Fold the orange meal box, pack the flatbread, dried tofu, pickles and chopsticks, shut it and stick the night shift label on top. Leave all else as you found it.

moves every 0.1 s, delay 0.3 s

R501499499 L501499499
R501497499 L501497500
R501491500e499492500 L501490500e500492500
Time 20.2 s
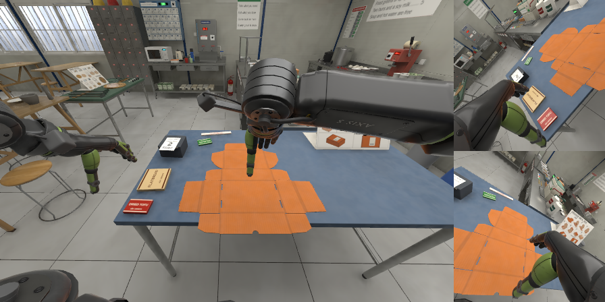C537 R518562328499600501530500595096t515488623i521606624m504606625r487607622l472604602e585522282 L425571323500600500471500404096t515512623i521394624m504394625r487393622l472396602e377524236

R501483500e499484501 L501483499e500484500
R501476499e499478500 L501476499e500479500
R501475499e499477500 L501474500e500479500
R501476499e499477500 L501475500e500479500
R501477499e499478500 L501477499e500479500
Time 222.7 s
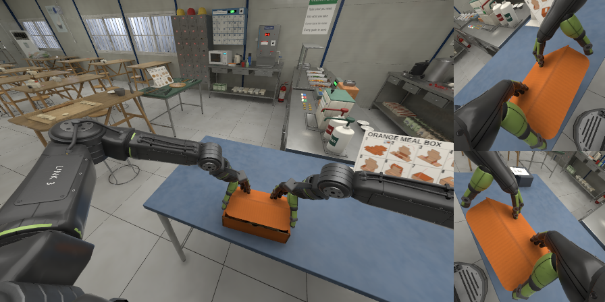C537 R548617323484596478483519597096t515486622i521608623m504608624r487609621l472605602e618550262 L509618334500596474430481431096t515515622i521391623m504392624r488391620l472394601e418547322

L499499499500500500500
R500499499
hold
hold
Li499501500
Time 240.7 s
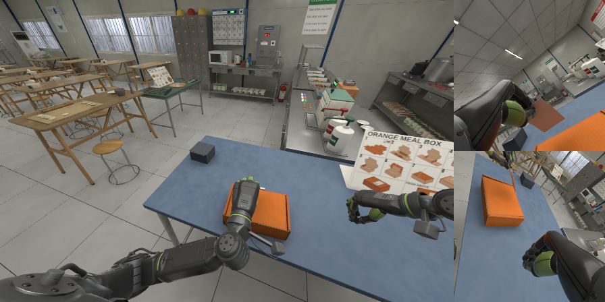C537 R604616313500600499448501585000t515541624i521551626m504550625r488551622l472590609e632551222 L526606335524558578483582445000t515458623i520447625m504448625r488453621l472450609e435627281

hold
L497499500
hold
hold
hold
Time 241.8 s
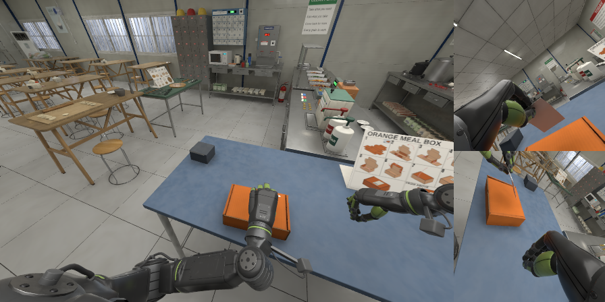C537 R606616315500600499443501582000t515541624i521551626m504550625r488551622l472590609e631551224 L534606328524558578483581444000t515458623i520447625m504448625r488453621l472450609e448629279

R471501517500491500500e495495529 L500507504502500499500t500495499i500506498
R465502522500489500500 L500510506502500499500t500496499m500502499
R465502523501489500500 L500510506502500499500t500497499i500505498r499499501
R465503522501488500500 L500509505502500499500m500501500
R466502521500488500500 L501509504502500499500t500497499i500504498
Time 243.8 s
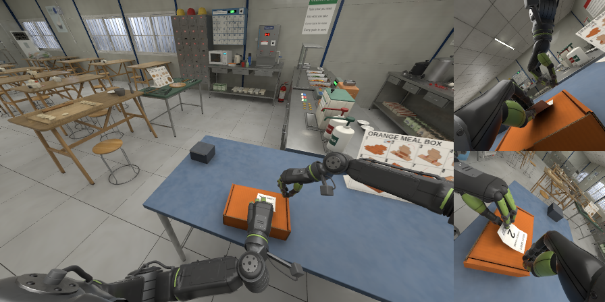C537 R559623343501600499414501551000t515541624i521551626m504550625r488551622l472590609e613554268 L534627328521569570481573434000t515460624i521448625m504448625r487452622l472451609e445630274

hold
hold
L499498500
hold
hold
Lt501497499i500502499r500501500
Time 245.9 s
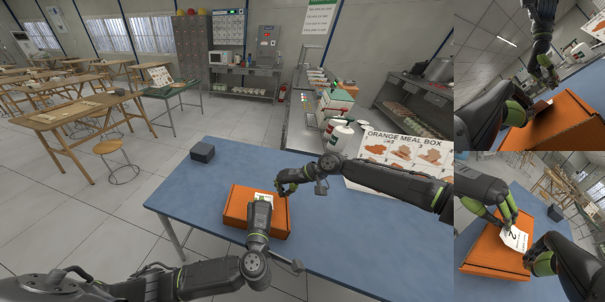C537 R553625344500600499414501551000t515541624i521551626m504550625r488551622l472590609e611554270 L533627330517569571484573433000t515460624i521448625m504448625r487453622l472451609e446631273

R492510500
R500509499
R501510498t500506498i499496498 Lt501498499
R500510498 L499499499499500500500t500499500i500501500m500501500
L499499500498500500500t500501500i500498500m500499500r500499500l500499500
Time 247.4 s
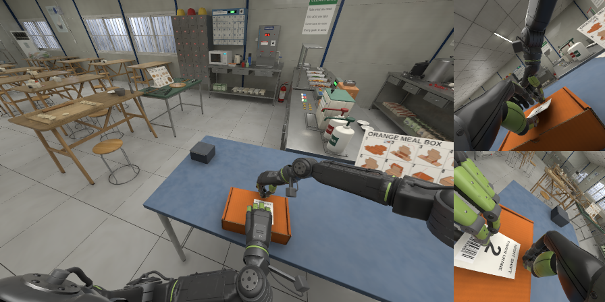C537 R540632349500600500414500551000t515542624i521551626m504549625r488551622l472590609e601558280 L530625319516574566483567428025t515476624i521436626m504436625r487437621l472434609e446632269

R494496484 L431491533504490500500t500498501
R494496483 L429491534505490499500t501497500
R495496484 L431491534505490499500
R496498485 L438491532505491500500t501498500
R498503491 L462493520503494500500
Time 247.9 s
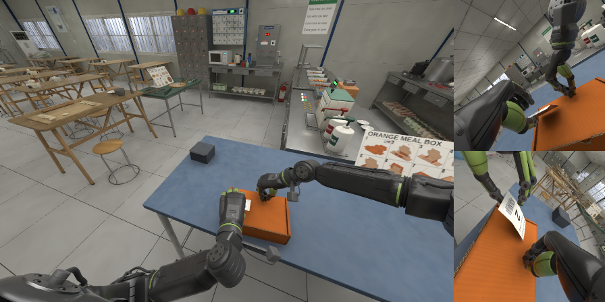C537 R539631343501600500414501551000t515541624i521551626m504549625r488551622l472590609e603555278 L506617329507579561491562422023t514474625i521436626m504436625r487435621l473433609e436631270

R500508496t501503499i499497499 L487497506t500499500
R501510498
R501508498
R501507498t501505499i500496499
R501506498
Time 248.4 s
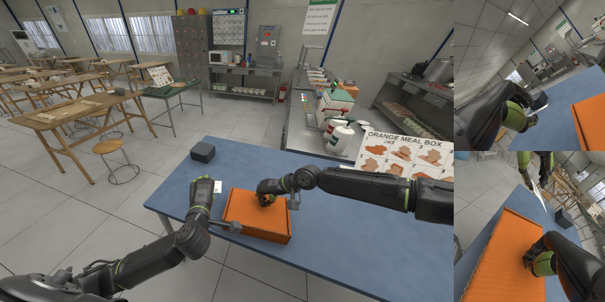C537 R538632338501600499414501551000t515541624i521551626m504549625r488551622l472590609e605553276 L485613341502575566499566425021t515472624i521436626m504436625r487435621l472433609e416623272

R500498498
R499491495 Lt500501500
R496489481i500497499e505484495
R493493468t500504499e506478493 Lt499501500
R494500476e502488497
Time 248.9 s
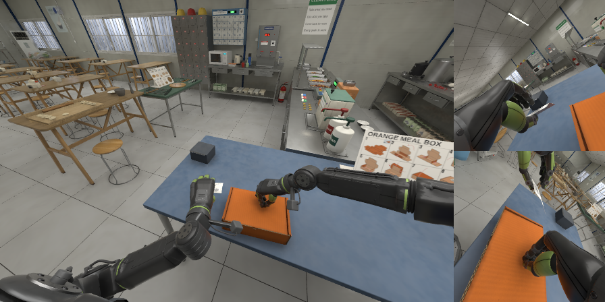C537 R537632338501600499414501551000t515541624i521550626m504549625r488551622l472590609e605554277 L485614341501575566499566425021t515471624i521436626m504436625r487435621l473433609e416624272

R497507490i499498499e499501501
R499510499e497505503
R500510500e497506503
Rt501503498
R501505498t501505498
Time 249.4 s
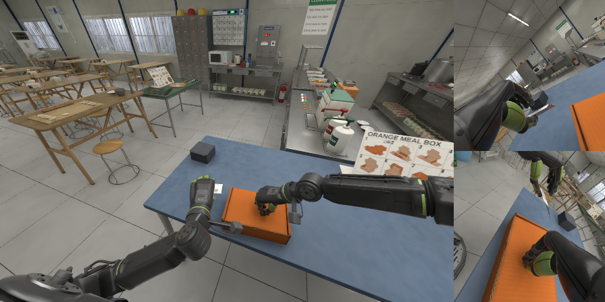C537 R535632329501600500414501551000t515541625i521550625m504549625r488551622l472590609e607548275 L485613341501575566499566425021t515472624i521436626m504436625r487435621l472433609e416624272

Rt501505498
Rt501506498 Lt501500500
hold
hold
L500500499
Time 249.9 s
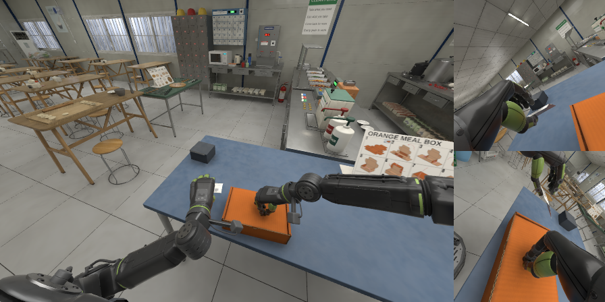C537 R535632329501600500414501551000t515540624i521549625m504549625r488551622l472590609e606548276 L485613341501575566499566425021t515472624i521436626m504436625r487435621l473433609e416624273

hold
Ri500499499
Ri500498499
hold
hold
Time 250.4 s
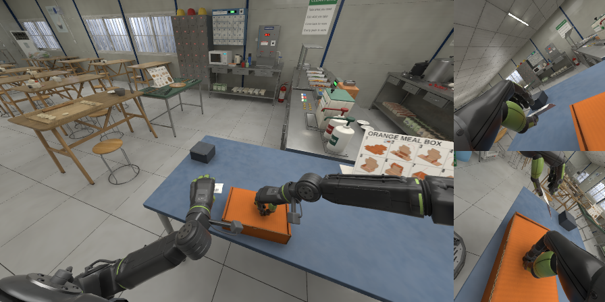C537 R535632329501600500414501551000t515540624i521549625m504549625r488551622l472590609e606548276 L485613341501575566499566425022t515472624i521436626m504436625r487435621l472433609e416624273

R502489498
R506475496500501500500i500502501r500501500 Lt500506500i500494500m500494500r500494500l500494500
R521471490502510501500t501497500i500509502m499509501r500504500 L500499499t499521500i500482500m500486500r500482500l499483500
R536477479503518503500t501481501i501525503m499524502r498523502l500499500e531481462 Lt500527499i500480500m500481500l500483501
R542480475504522504500t501473501i501530500m500533501r499534501l499501500e541498448 Lt500525498m500485500r500487500l501488500
R543482475505523504500t500472500i500528500m500523500r499524500l500497501e539509443 Lt500517497r500493500
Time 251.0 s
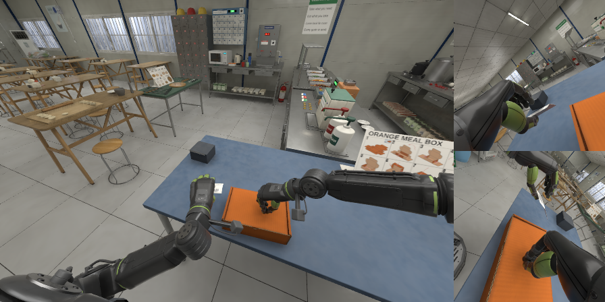C537 R537626328501600500415501553000t514540624i521550625m504549625r488551622l472590609e608545273 L485613341501575566499566425028t515475624i521433626m504433625r487432621l472430609e416624272

R543482477505523504500t500483499i499516497m500514498l501497501 Lt501509498l500497499
R542481478504522504500i499509498m500506499r501506498l501500500 L500499500t500502500m500499500
R542482477503522503500l500501499 Lt500497501
R539483479504521503500 Lt500494501l500499500
R523490487502513502500 Lt500493501
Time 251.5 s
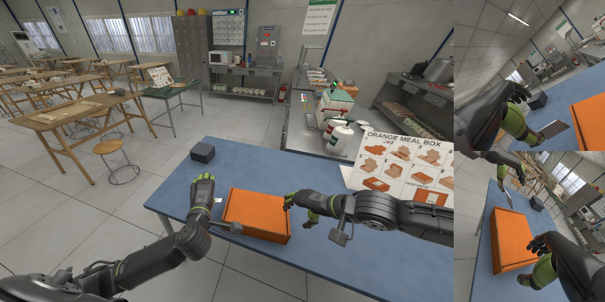C537 R560616316495599510445489582059t515509624i521583627m504583625r487581623l473586610e626544245 L485614341501575566499566425076t516506622i521415626m504415625r487414622l473413609e415624272

R507496495500505500500 Lt500494501
Lt500494501
Lt500495500
Lt500496500
hold
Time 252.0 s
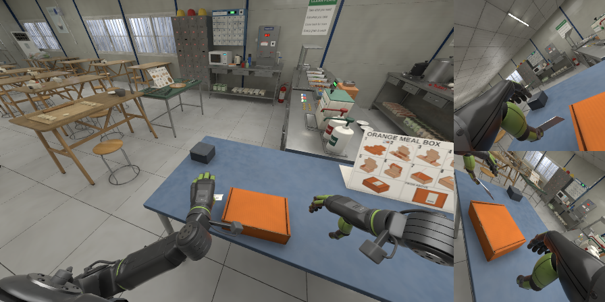C537 R574611309494599516467483593063t515508624i521586626m504585625r488586621l472588609e632549222 L485614341501575566499566425068t515498624i521415626m504415625r487414622l473412609e416624273

hold
L499498498t499499500
hold
hold
hold
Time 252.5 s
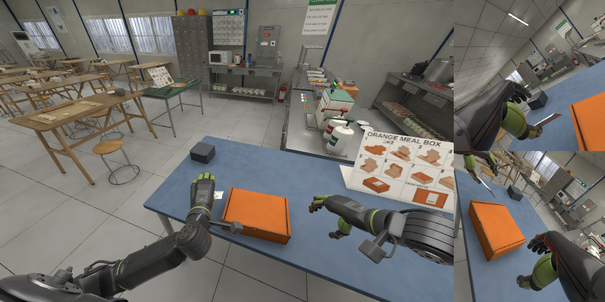C537 R574611309495599515467484593063t515508624i521586626m504585625r488586621l472588609e632549222 L485614341501575566499566425063t515493624i521415626m504415625r487414622l473412609e416624272

hold
R499500500500498500500t500503500m500499500r500499500l500499500 L500498498502500500500t500498501m500501500r500501500l500501500
R500503505498490499500t500506500i500496500m500495500r500495500l500494500e497488511 L507492494508502500500i500511500m500512500r500512500l500513500
R502506510495482498500t500506500e495482521 L515485490515505500500t500499500
R503505514495480497500t500505500i500496500m500495500r500495500l500494500e495489524 L519483488517506499500t500501500i500511500m500512500r500512500l500511500
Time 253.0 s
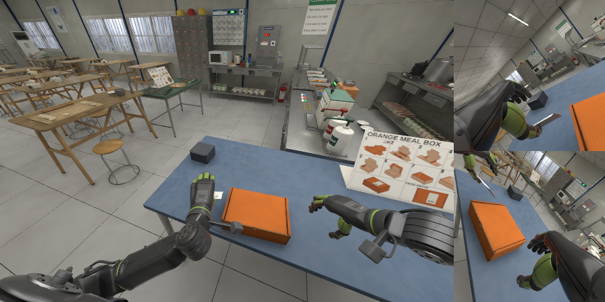C537 R574611309495599515467484593063t515508624i521586626m504585625r488586621l472588609e632549222 L485614341501575566499566425063t515492624i521415626m504415625r487414622l473412609e416624272

R499505517496482497500t500504500i500496500m500495500r500495500l500494500e495500527 L526490488512506499500t500500499i500501500m500499500l500504500
R495506520497484497500t500504500i500495500m500495500r500495500l500494500e494505530 L533498489506506499500t500496500i500500499m500498499
R494507520497486497500i500495500m500495500r500495500l500494500 L536501490504505499500t500495500
R494507520497486497500t500504500i500495500m500495500r500495500l500494500 L536501490503505500500t500492500i500504499m500503499r500503500l500504500
R494506520497486497500i501494500m500495500r500495500l500494500 L535500489503506500500r500503500
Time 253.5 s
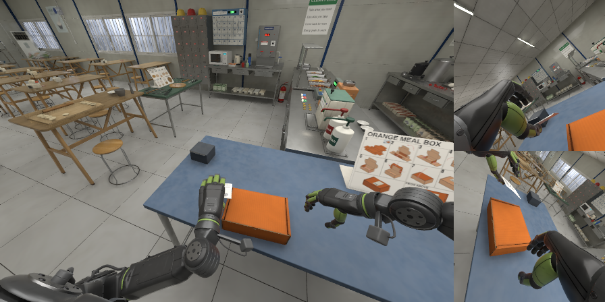C537 R574614316496600505439493579049t515515624i521580626m504578625r488579621l472578609e630544233 L497608336509559581494581442050t515491624i521426626m504426626r487428622l473426609e418626270

R492506520498487497500t500504500i501494500m500495500r500495500l500494500 L535501489503506499500t500495500i500504500m500504500r500504500l500504500
R485506521499488498500t500504500i500494500m500495500r500495500l500495500 L535506489501504499500t500496499i500504500m500504500r500504500l500503500e526505502
R478507522500489499500t500504500i500494500m500495500r500495500l500495500 L535510489500503500500i500504500m500504500r500504500l500503500
R475508523501490500500t500504500i500494500m500495500r500495500l500495500 L535512490500503500500t500497500i500504500m500504500r500504500l500504500
R477507521501491500500t500504500i500494500m500495500r500495500l500495500e481509529 L532513490500503500500t500497500
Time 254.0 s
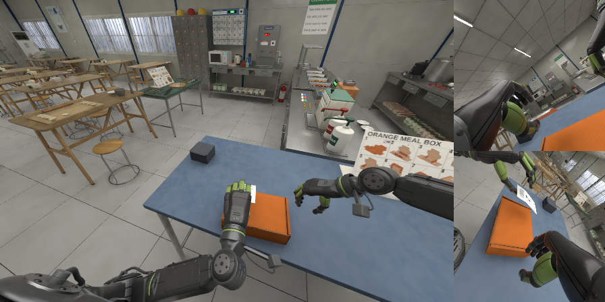C537 R571619327500600499421501561035t515521624i521571626m504570625r488571621l472569609e625548249 L517609330517554583489584447038t515482624i521430625m504428625r487432622l473430609e433630270

R483505512t500504500i500494500m500495500r500495500l501495500 L518515492499502500500t500497500i500503500m500503500r500503500l500503500
R488502504t499504500i500493500m500495500r500495500l501495500 L504517495498501500500t500497500i500503500m500503500r500503500l500503500
R490502501t499504500i500493499m500495500r500495500l500495500 L499518496497500500500t500497500i500503500m500503500l500503500
R491502500500499500500t500505500i500493499m500495500r500495500l500495500 L498519496497500500500t500497500i500503500r500503500l500503500
R495501500t500505500i500494500m500495500r500495500l500495500 L499517497496500501500t500497500i500503500m500503500r500503500l500503500
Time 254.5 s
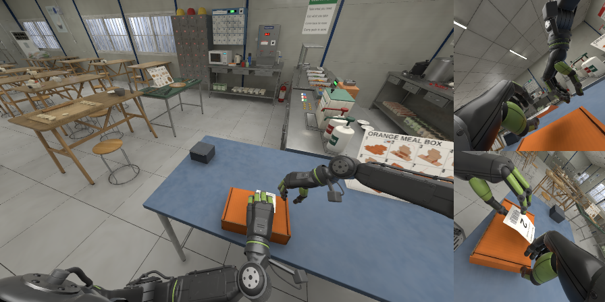C537 R560622337500600499413501549021t516526624i521562626m504562625r488563621l472561609e616552264 L532616325520555581487584447028t515478624i521435625m504434625r487438622l473435609e445632268

Rt500505500m500495500r500495500l500495500 L499515498494500502500t500497501i500496501m500497501r500493500l500493500
Rt500505500i500496500m500495500r500495500l500497500 L499514498493500501500r501494500l500493500
Rt500505500m500495500r500495500 L498513498494500501500r500493500l500493500
Rt500505500r500496500 L498507498i500498500r500497500
Rt500505500 L499501499499500500500
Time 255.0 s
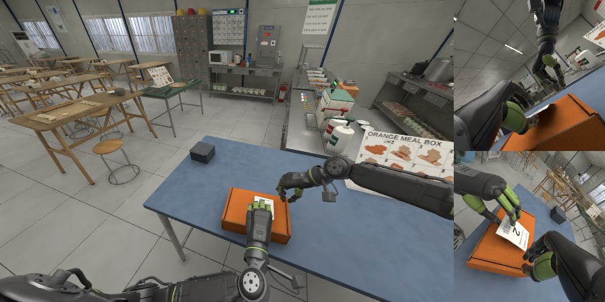C537 R557623338500600499412501548006t515533624i521553626m504555625r488556622l472554609e615553266 L532627324518562577485579440023t515474624i521436625m504435625r487437622l473435609e444633265

Rt500505500 Lt499500500
Rt500503500i500499500
Rt500505498i499496499m500498499
Rt500506498
R498498500 Lt500500499
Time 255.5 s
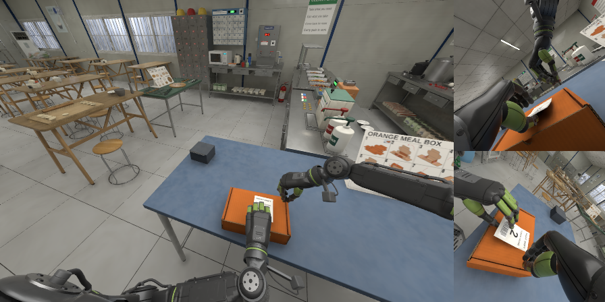C537 R558623338500600499412501548000t515540625i521551626m504551625r488551622l472553609e615553266 L532630323518565574485576437025t515473625i521433626m504433625r487433622l473431609e444633264

Rt501504499i500497499
hold
hold
hold
hold
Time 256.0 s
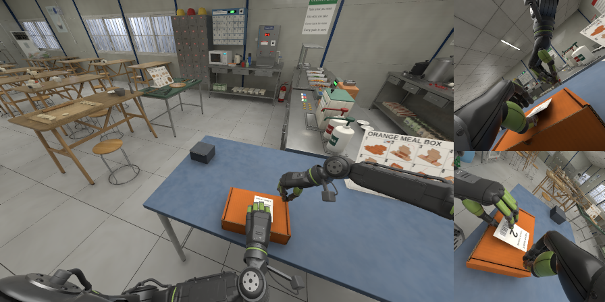C537 R557623338500600499412501548000t515541624i521551626m504549625r488551622l472553609e614553266 L532630323518565574485576437025t515473624i521433626m504433625r487433622l473431609e444633264

hold
hold
Lt501500501
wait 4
Lt500501500
hold
